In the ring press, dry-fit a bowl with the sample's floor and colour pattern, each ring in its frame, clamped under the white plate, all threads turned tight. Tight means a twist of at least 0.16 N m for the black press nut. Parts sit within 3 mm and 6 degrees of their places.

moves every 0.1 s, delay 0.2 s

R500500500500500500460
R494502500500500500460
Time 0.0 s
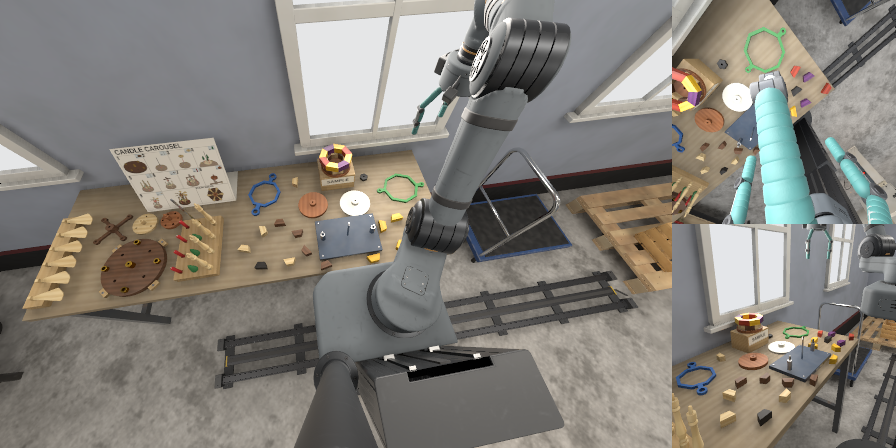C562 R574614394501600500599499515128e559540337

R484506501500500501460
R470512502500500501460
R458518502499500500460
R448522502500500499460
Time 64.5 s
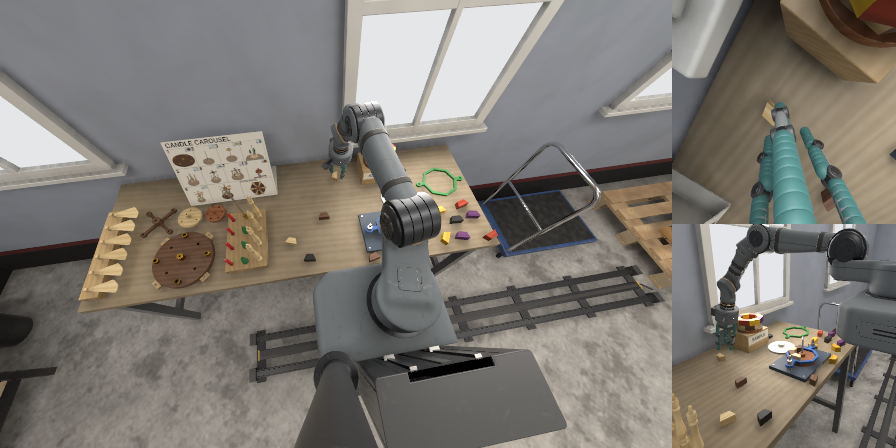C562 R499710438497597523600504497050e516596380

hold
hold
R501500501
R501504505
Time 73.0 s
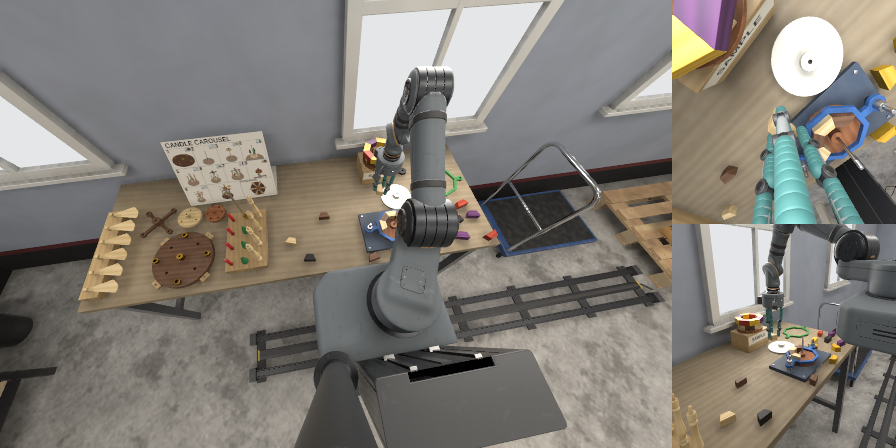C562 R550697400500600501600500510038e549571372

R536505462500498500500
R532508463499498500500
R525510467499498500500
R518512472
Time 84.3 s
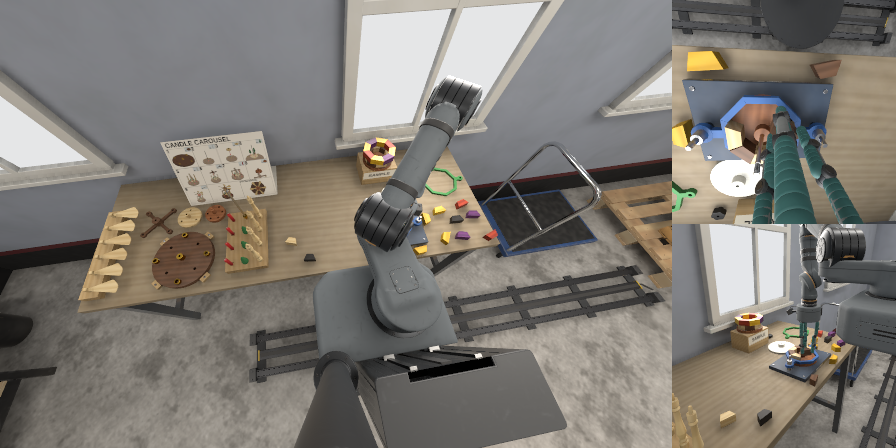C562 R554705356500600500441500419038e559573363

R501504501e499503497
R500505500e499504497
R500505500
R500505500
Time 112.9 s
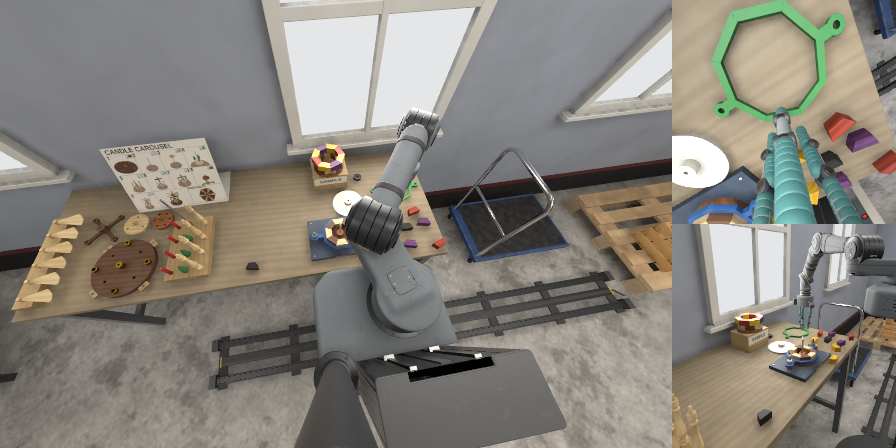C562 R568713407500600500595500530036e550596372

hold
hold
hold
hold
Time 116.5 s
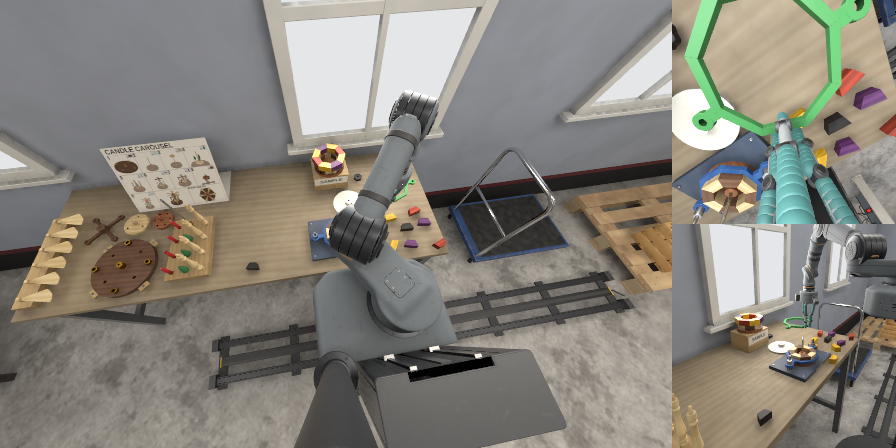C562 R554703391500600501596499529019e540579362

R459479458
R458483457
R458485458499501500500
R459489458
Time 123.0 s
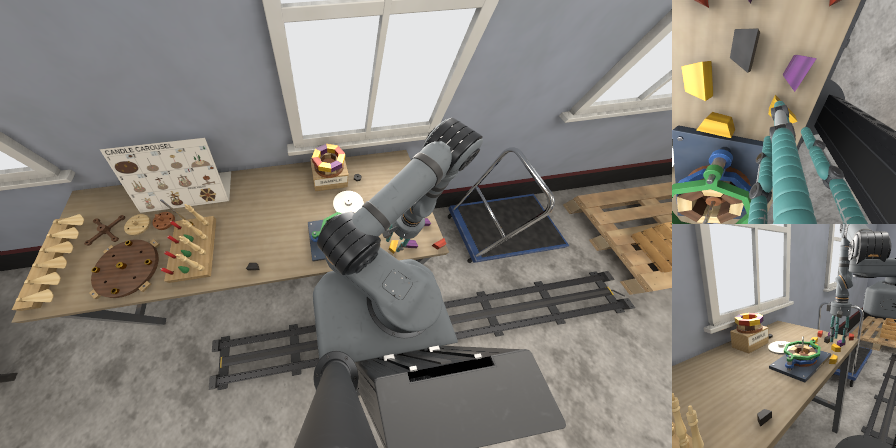C562 R561714344499600499593500463053e556581340

hold
hold
R500508499
R500516499
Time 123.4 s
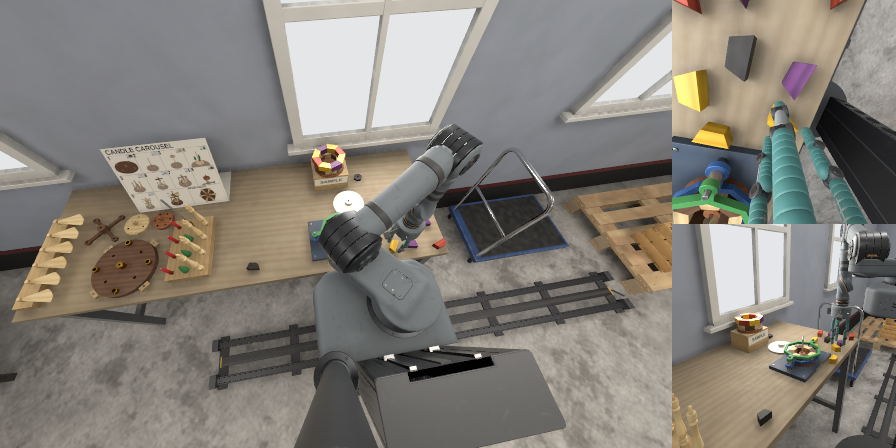C562 R563717344500600500593500462053e558584340

R500515499
R500510500
R500505500
hold
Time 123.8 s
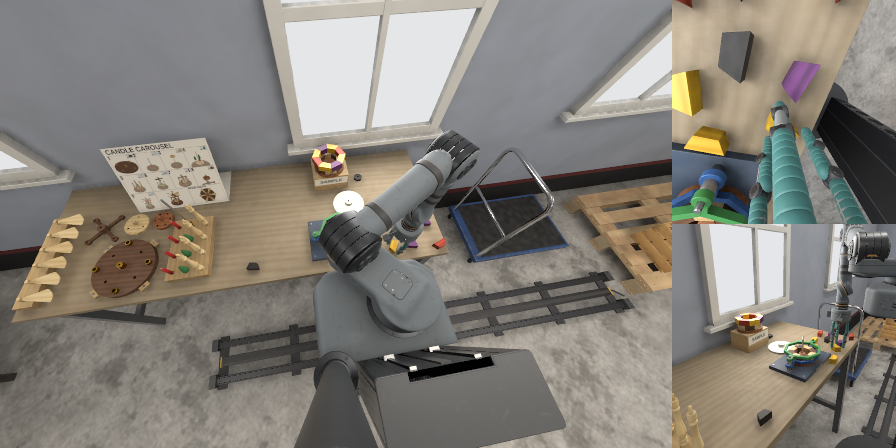C562 R562721344500600500593500462053e560589341

R500500500
R500500500500500500460
R500500500500500500460
R500500500500500500460
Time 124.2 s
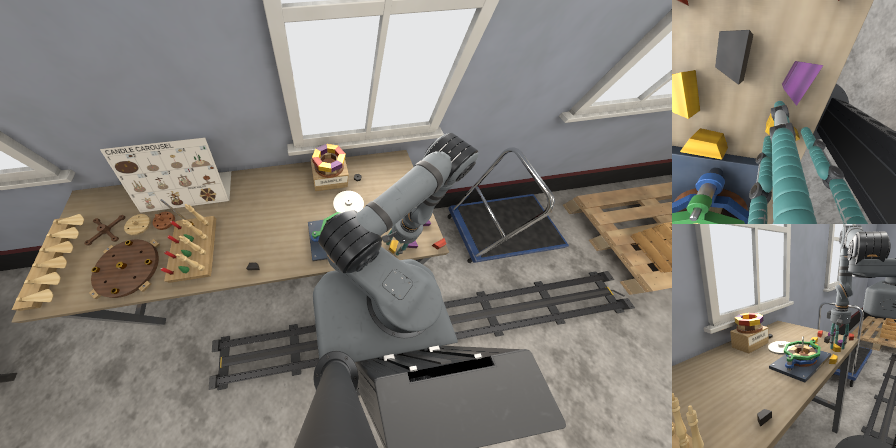C562 R563723344500600500593500462053e560591341

R500500500500500500460
R500500500500500500490
R500500500500500500490
R500500500500500500490
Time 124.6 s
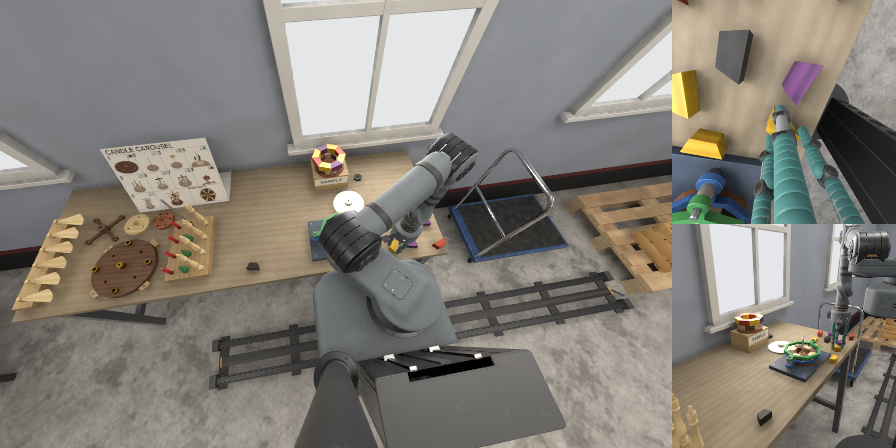C562 R563723344500600500593500462041e560591341

hold
R500498500
R499491500
R498482501
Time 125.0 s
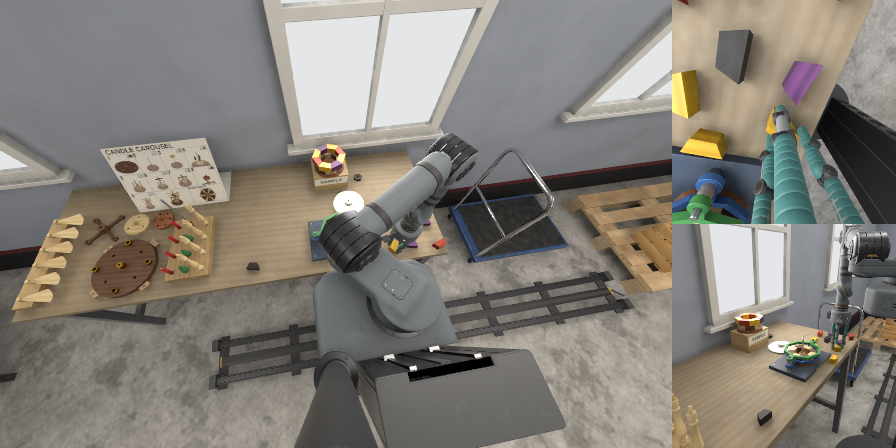C562 R563723344500600500593500462040e560591341

R492474502500499500500
R485470503499498500500
R477470504499497500500
R471472506500496500500
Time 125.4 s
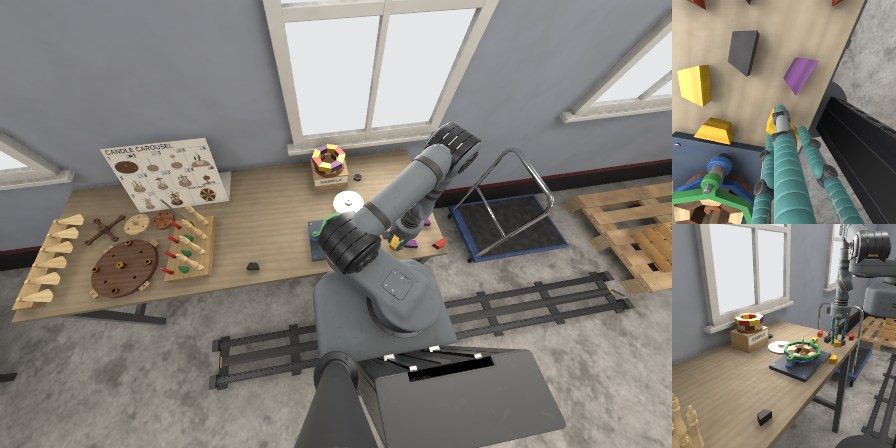C562 R560714345500600501593500463040e557583341

R464475508500495500500
R457478509500495501500
R452482510499495501500
R449485511500495501500
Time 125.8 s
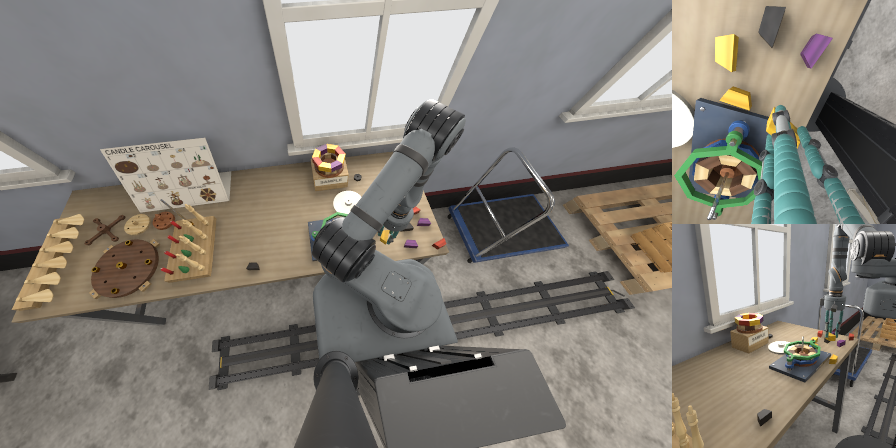C562 R546702348501600501595500469040e543571341

R452491512500496500500
R457497511500497500500
R470503509
R482507506500499501500
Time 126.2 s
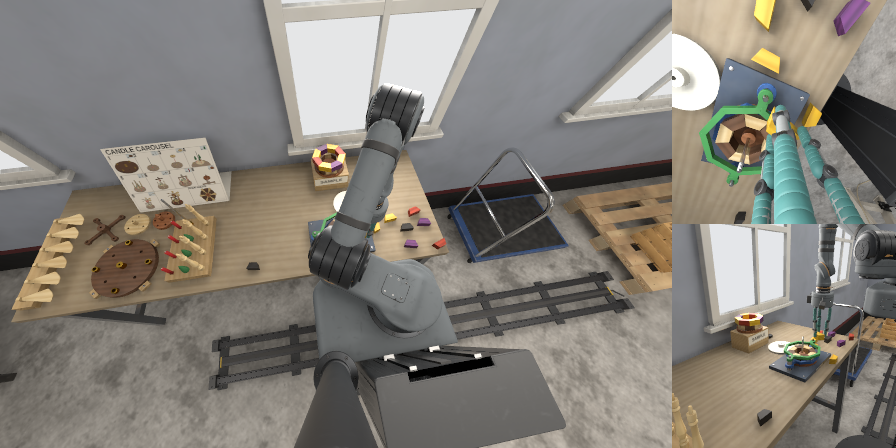C562 R525697352501600500597499475040e524565345

R492505502
hold
hold
hold
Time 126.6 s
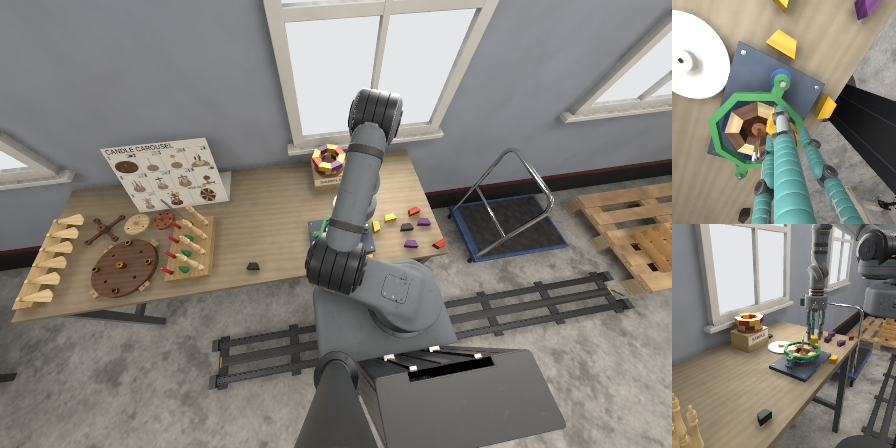C562 R517699354500600500597500476040e515567346

hold
hold
hold
R499502500
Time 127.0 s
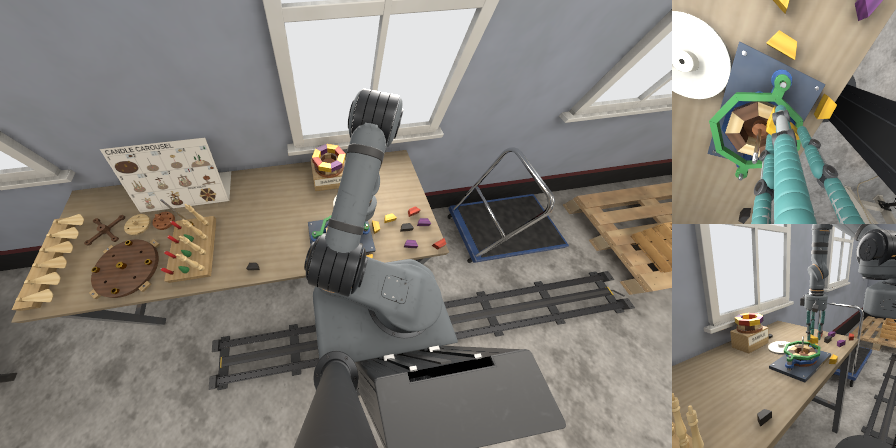C562 R517699354500600500597500476040e515567345

R499504500
R499504500
R500504500
R500505499
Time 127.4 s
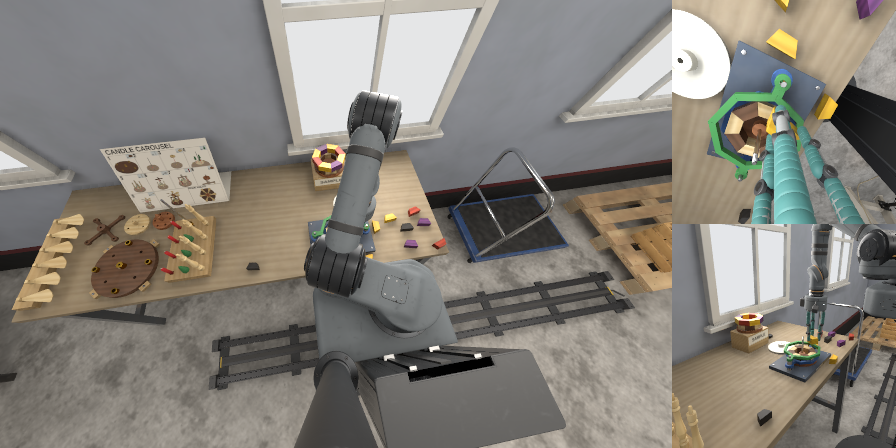C562 R517700354500600500597500476040e515568345

R500505500
R500505500
R500505500
R500505500
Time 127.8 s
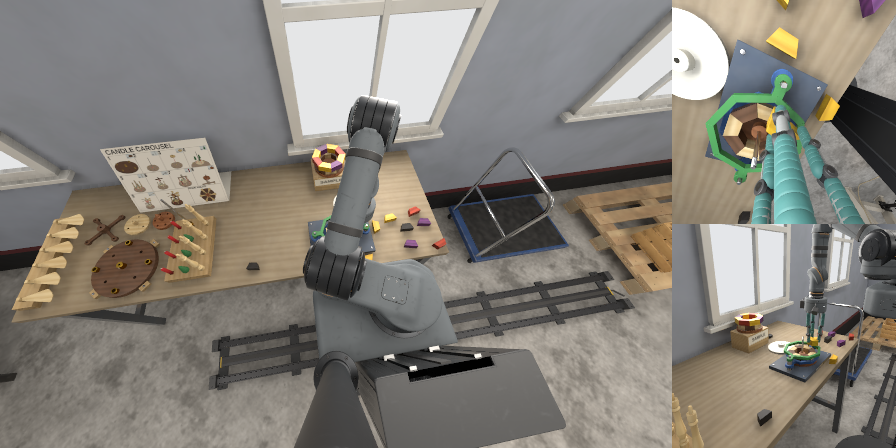C562 R517702354500600500597500476040e515570345

R500504500
R500503500
R500503500
R501504500
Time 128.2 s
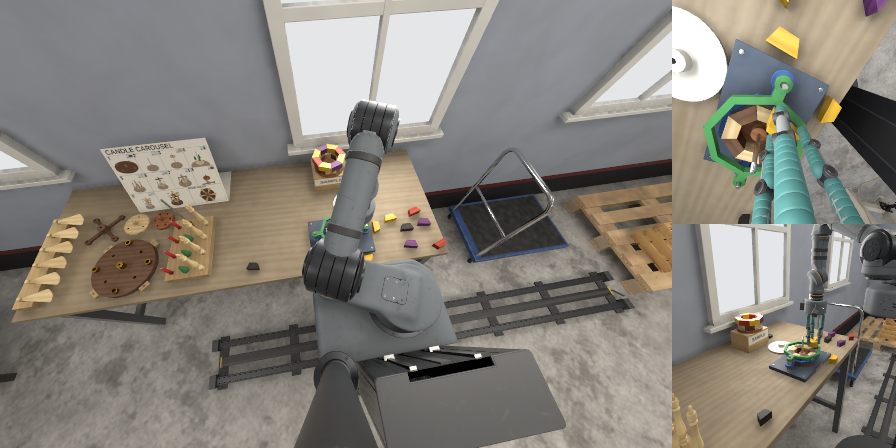C562 R517704354500600500597500476040e515572345

R501505500
R501505500
R501505500
R500504500
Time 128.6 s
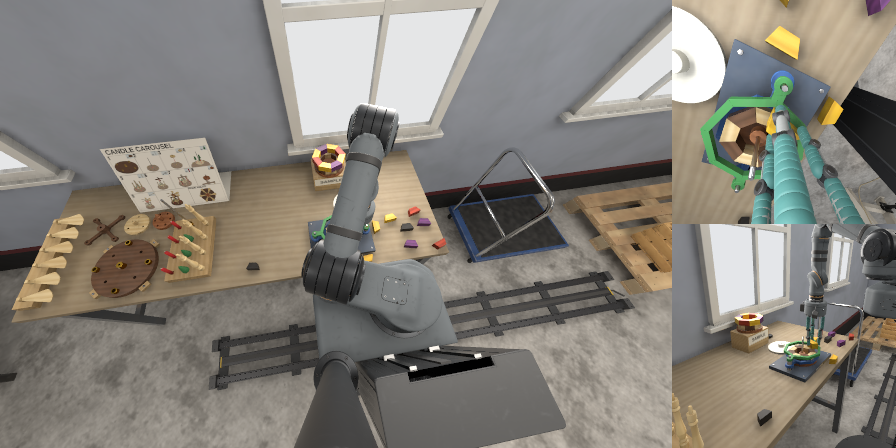C562 R517706354500600500597500476040e515574345

R500503500
hold
hold
R500502500500500500510
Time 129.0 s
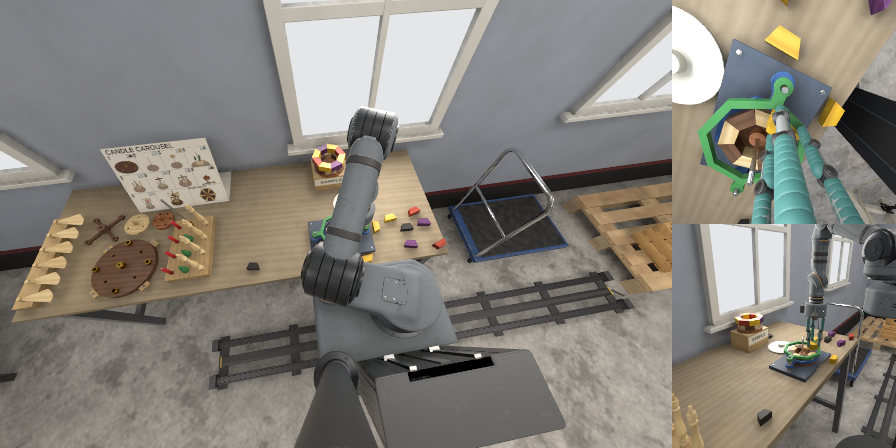C562 R518707354499600500597501477040e515576345

hold
hold
hold
R500498499
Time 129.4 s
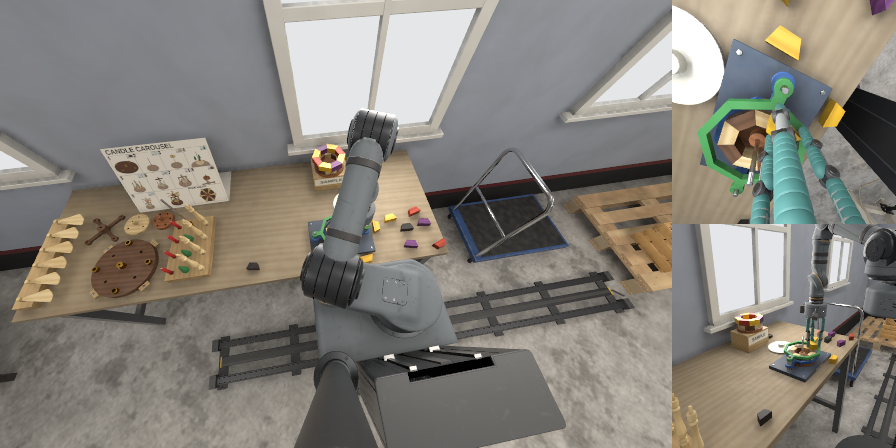C562 R518708354499600500597501477049e515576344

R500491499
R503485500500501500500
R511483499500504500500
R521485498500510500503
